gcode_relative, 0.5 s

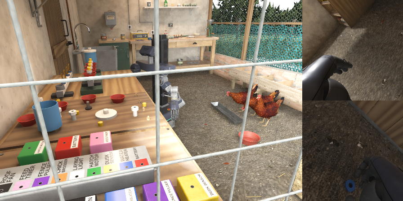R 399 -389 11, 0 0 -100, 90 -45 0, 24, tips 16 20 106, 16 74 107, 6 43 74, -10 40 66, -21 39 59. L 321 551 435, 0 0 -100, -77 -64 0, 96, tips 15 12 123, 21 -106 124, 4 -106 125, -13 -107 122, -28 -104 102. Base. Camera 1544 1534 1221, -65 -66 -38, -71 71 -2

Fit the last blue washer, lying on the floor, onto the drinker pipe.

T1 G91 G1 X4.6 Y-5.2 Z-9.7 A0.0 B0.0 C0.0 S20.1
T1 M100 (thumb) -0.1 0.7 0.3
T1 M100 (index) 0.6 -2.3 -0.5
T1 M100 (middle) 0.0 -0.7 -1.6
T1 M100 (ring) 0.0 0.5 0.1
T1 M100 (little) -0.6 0.6 -0.9
